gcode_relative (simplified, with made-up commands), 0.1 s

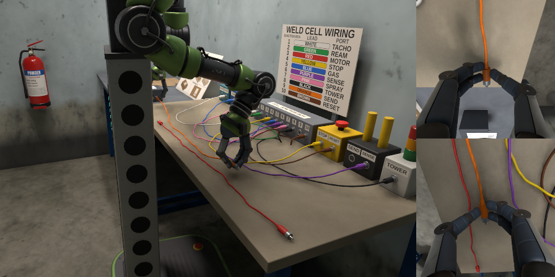R 153 -223 39, 3 1 -100, 98 20 3, 8, tips 0 -16 144, 12 9 145, -12 10 145. L 52 550 53, 0 0 -100, -100 -3 0, 7, tips 0 14 143, 12 -10 145, -12 -10 145. Base. Camera -177 -981 436, 29 88 -37, 95 -30 2

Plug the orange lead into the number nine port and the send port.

T1 G91 G1 X8.5 Y-2.5 Z4.5 A0.4 B-0.6 C2.6 S0.2
T2 G91 G1 X13.1 Y-19.2 Z1.6 A0.1 B0.2 C-2.7 S0.5
T2 M100 (thumb) 0.0 -2.9 -2.4
T2 M100 (index) 0.0 2.4 -1.4
T2 M100 (middle) 0.0 2.4 -1.4
